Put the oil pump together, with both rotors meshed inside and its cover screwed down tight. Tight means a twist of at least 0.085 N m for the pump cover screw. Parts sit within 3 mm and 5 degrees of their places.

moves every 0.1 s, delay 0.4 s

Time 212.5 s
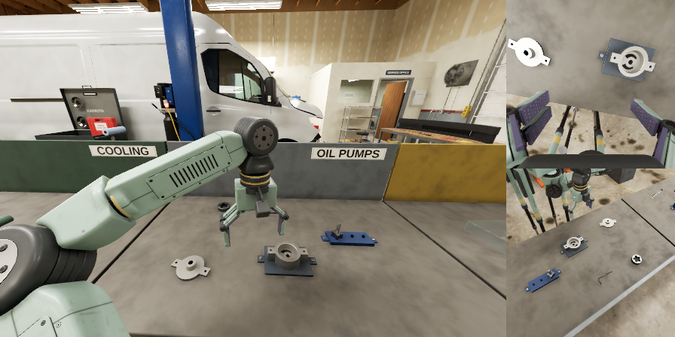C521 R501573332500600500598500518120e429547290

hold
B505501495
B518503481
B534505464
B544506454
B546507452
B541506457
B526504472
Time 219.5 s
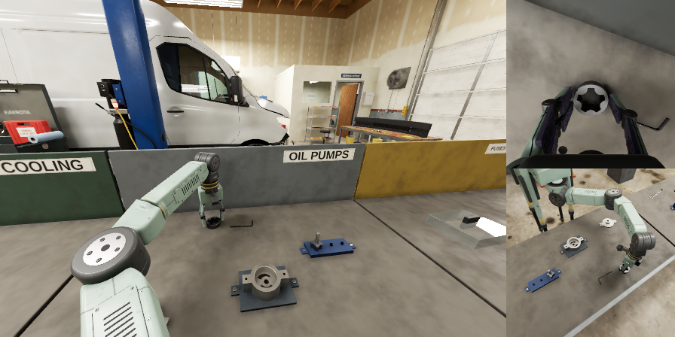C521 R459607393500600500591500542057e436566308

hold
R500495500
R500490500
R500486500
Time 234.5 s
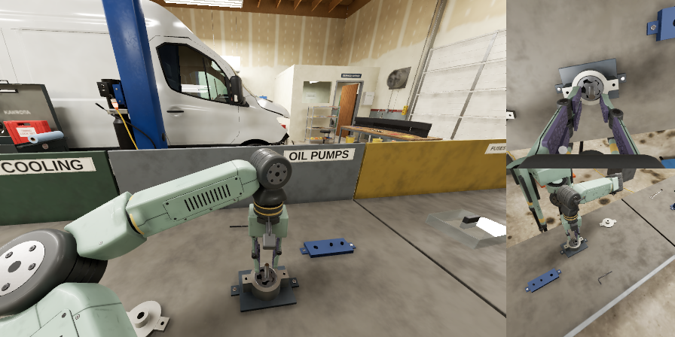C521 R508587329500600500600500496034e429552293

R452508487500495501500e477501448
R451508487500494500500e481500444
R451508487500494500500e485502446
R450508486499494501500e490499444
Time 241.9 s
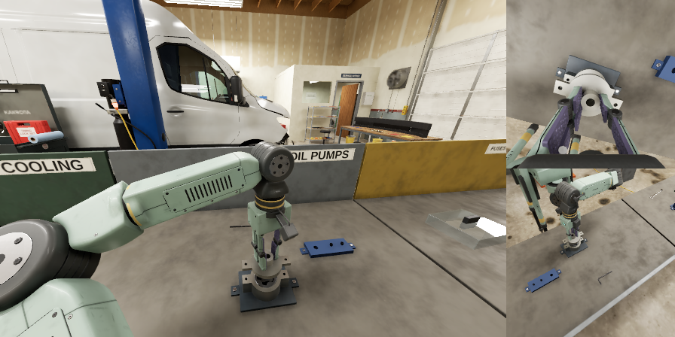C521 R509585329500600500590500544028e430546291

R500512500
R500515500
R500516500
R500514500
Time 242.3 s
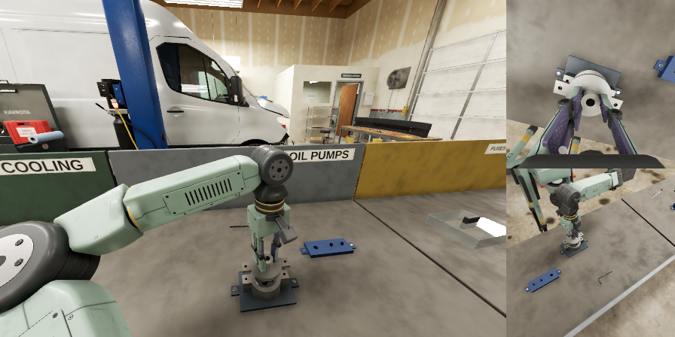C521 R509587329500600499590500544028e430547291

R500510500
hold
hold
R500500500
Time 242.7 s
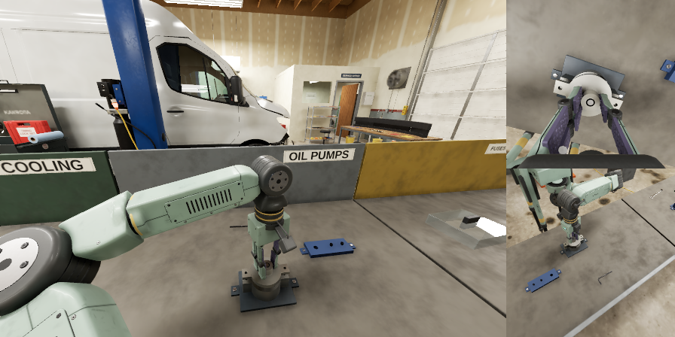C521 R509593329500600499590500544028e429550291

hold
R500500500500500500513
hold
hold
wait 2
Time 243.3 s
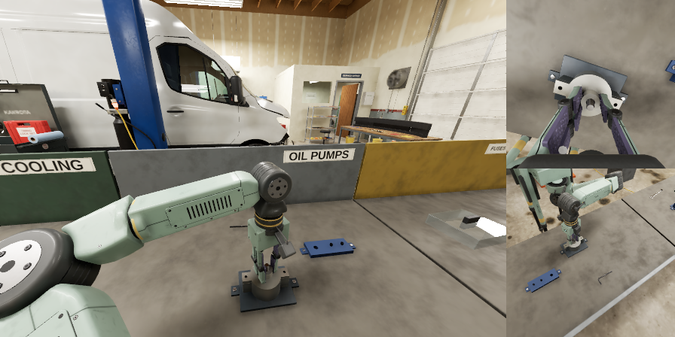C521 R509596329500600499590500544028e428551292

hold
hold
hold
R500490500500499500475
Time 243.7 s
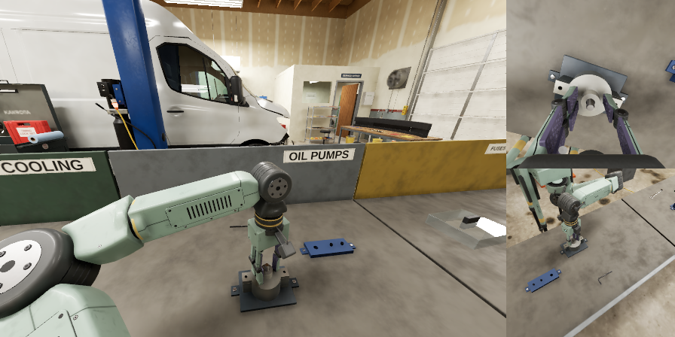C521 R509596329500600500590500544041e428551292

R501479500500498500500
R505473503500494500500
R510475506500488500500
R519484511500483500500e518488514
R527495516500479500500e524496525
R536504521500471500500e530502534
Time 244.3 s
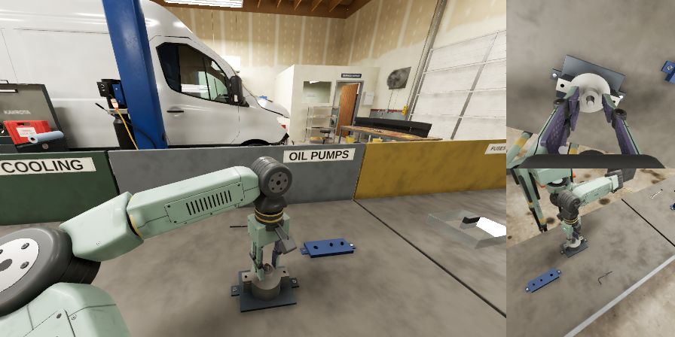C521 R509592329500600500589500545034e429549291

R543509525500463500500e536506539
R546510526501459500500e539505536
R546511527501456500500e542503532
R545510527501455500500e542507530
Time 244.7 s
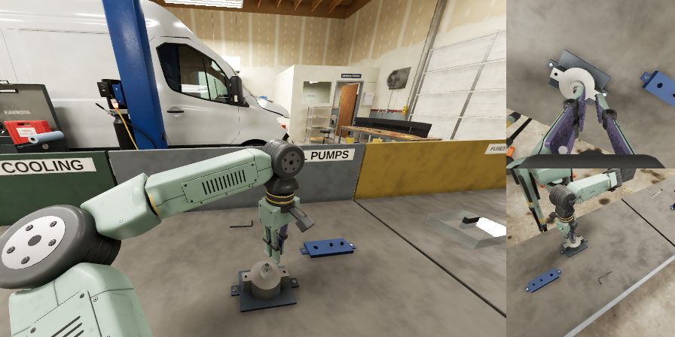C521 R517584334500600499576500565017e437544297

R546511527501455500500e544506526
R547511527501458500500e545500519
R546510526501461499500e546506519
R542512524501467499500e540512517
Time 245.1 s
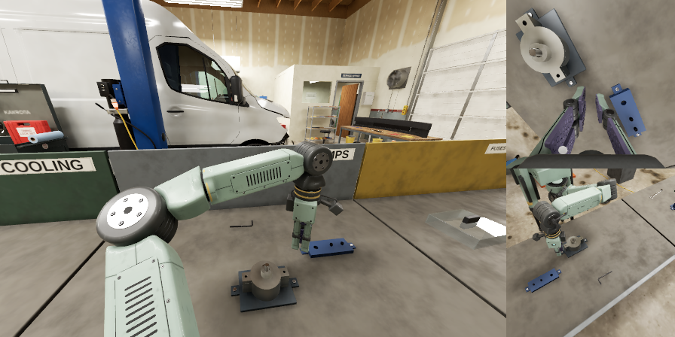C521 R536588345500600499525501597017e454546313

R533516520501475500500e534511513
R522519513501484500500e521509508
R512520507501492499500
R504513504501497499500
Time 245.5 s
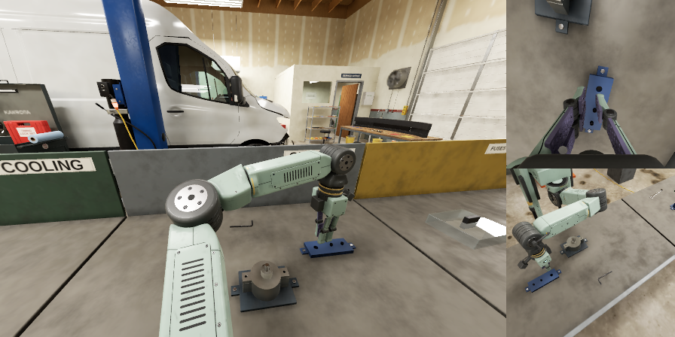C521 R556593357500600499463501593017e474548323

hold
hold
hold
R502504500
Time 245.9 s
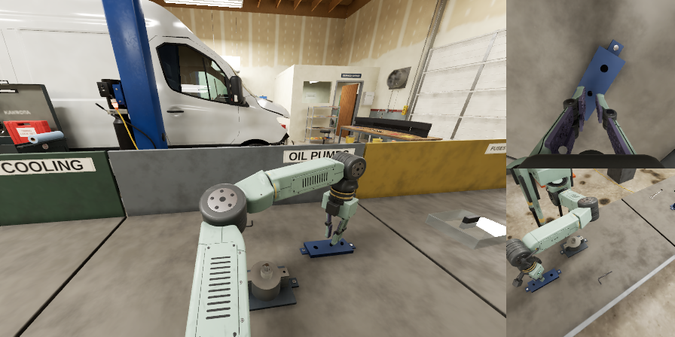C521 R567600363500600499440500580017e485552327

R503508500
R503510500
R501509500
R500506500
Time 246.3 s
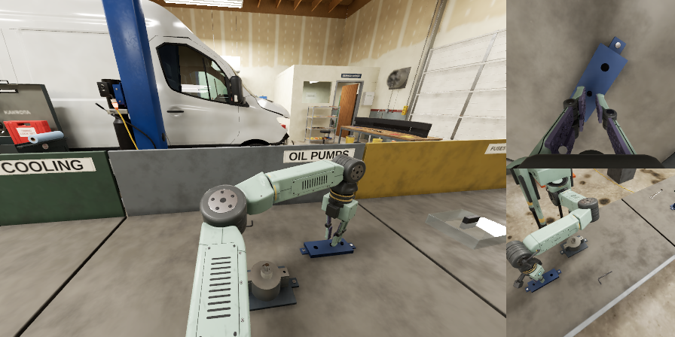C521 R567601363500600500439500580017e485553327

hold
hold
R500500500500500500483
hold
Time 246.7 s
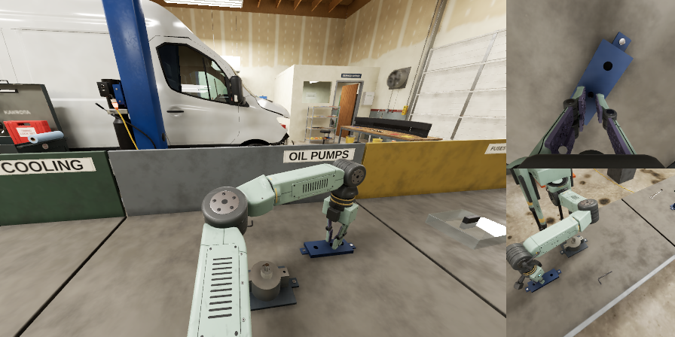C521 R568605363500600500439500580016e485554328

hold
hold
hold
hold
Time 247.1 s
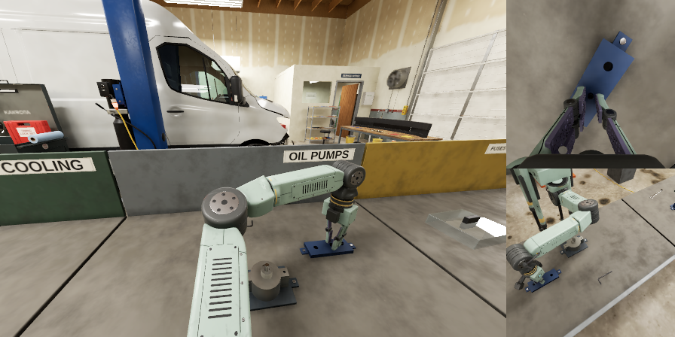C521 R568606363500600500439500580014e485555328

hold
hold
R500495499
R500489499
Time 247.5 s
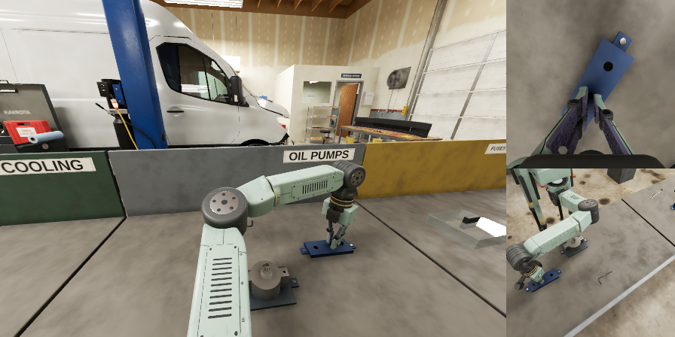C521 R568606363500600500439500580008e485555328

R500485500
R500484500
R500490500
hold
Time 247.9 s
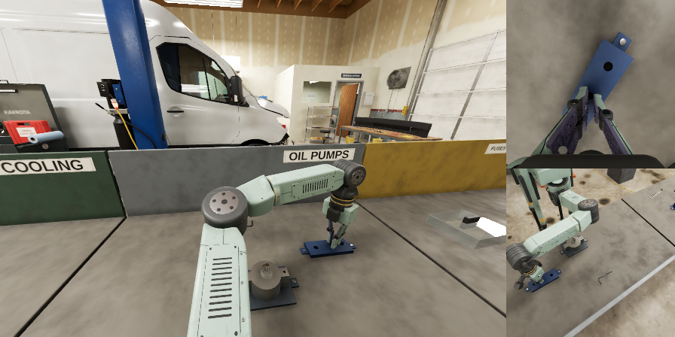C521 R568604363500600500439500580008e485554328

hold
R493498496500493500500
R484496490500485500500
R475493484500473500500e472492491
